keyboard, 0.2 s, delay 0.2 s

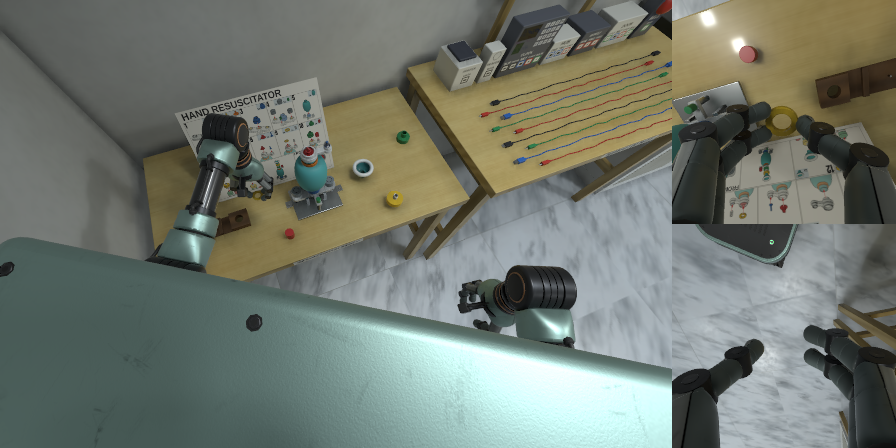R 312 688 98, 0 100 0, -21 0 98, 35, tips 0 -27 146, 12 25 147, -12 26 147. L -219 699 411, 1 100 -2, -100 1 -4, 21, tips 0 19 145, 12 -19 147, -12 -18 146. Base. Camera 1605, 0 91 42, 100 0 0

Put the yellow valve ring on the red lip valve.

R> x1 L> d34 r29 w15 i1 e4 x15
